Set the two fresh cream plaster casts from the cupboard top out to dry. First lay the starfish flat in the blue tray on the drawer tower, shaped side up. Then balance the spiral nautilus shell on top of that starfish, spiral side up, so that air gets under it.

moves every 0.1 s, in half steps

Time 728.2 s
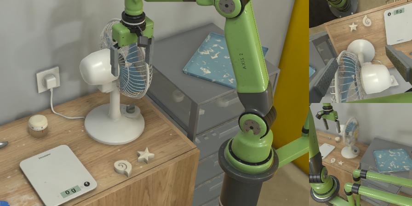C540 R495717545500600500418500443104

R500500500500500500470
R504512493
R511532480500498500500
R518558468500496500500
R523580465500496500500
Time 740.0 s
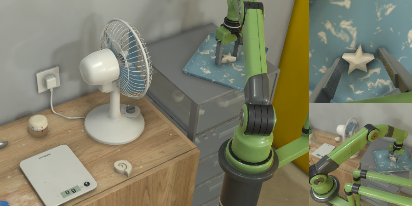C540 R581769635500600500416500445075

R500472500
R500450500
R500438500
R500446500
R500468500
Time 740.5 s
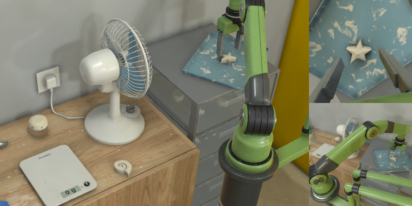C540 R581757635500600500416500445075

hold
hold
R500500500
R495500491500500500495
R484502473500498500500
R469502448500496500500
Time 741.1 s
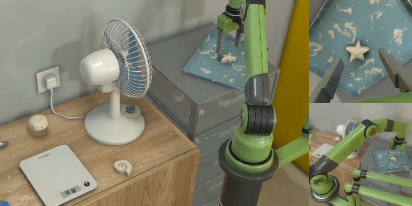C540 R580756633500600500417500445075

R452504424500492500500
R443504408500492500500
R440504402498492501500
R439506399498492501500
R436506397498492501500
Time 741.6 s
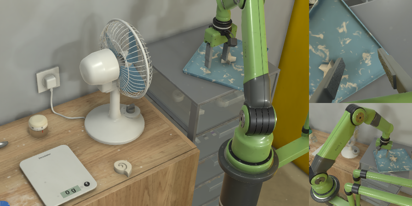C540 R566757610500600500420500439070

R437506399498492501500
R437508399498492501500
R437510399498492501500
R438510401500492500500
R438510401500492500500
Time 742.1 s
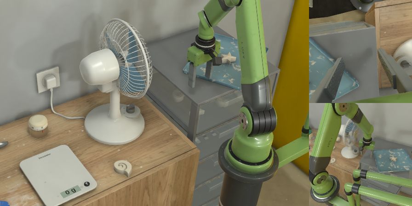C540 R550759585500600500425501434070

R439514399498492501500
R441518398498492501500
R444522401499492502500
R441526400499492502500
R439530405498492501500
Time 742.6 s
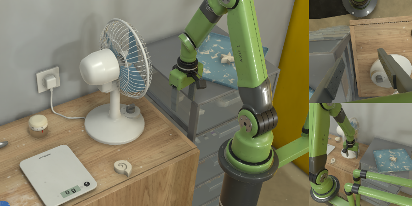C540 R535764559500600500430500429070

R431534409498492501500
R424538421498492501500
R416544428498492501500
R408546438499492502500
R404548445499492502500
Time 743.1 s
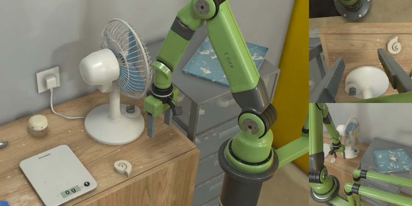C540 R516774539501600500435500424070

R402550452499492502500
R403554458501492502500
R412558466500492500500
R429558474498492501500
R450554485499494502500
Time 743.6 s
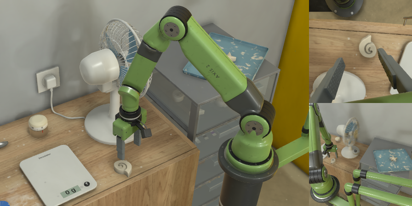C540 R494788529501600500440501420070

R471544491
R485524498
hold
hold
hold
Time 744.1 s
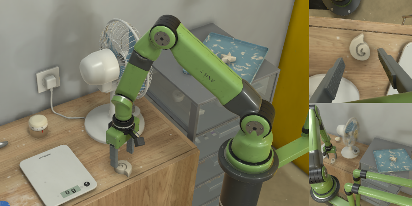C540 R490794528500600500442500419070

R501516502
R501534502
R502542501499500498500
R500540500
R500532500
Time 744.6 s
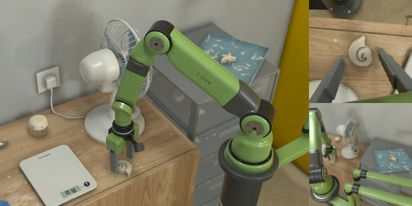C540 R490801528500600500441500419070

R500524500
R500512500
R500506500
hold
R500500500500502500463
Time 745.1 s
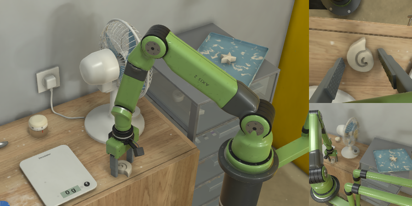C540 R490804528500600500442500419070

hold
R500500500500500500500
hold
hold
hold
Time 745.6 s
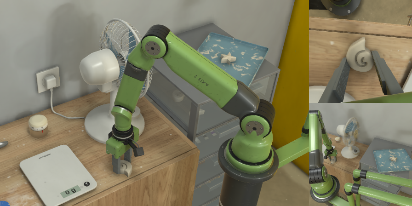C540 R490804528500600500441500419046

hold
hold
R502478499
R506456500
R516432506
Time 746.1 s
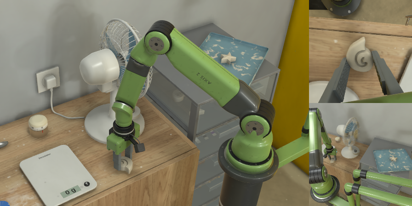C540 R491798528500600500441500419045

R530420512
R551418521
R571424530
R585438537
R590450542
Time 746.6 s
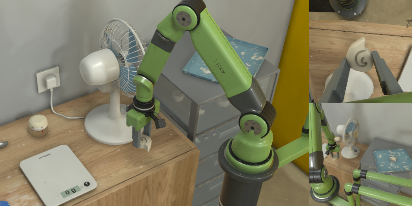C540 R507780535500600499441499419045

R594458547
R593462553
R587462561
R581462569
R569458578
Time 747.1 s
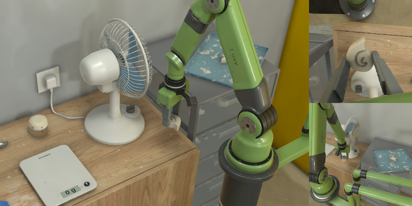C540 R529770550500600499441499419045

R561456587
R557458592
R557464594502500499500
R558472598
R558480598
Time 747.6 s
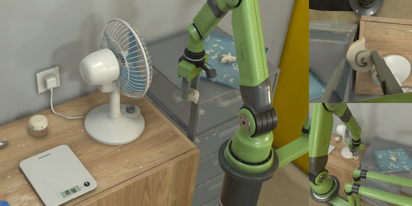C540 R544760573499600500441499419045

R559484600
R558484598
R558486598
R558488598
R558488598
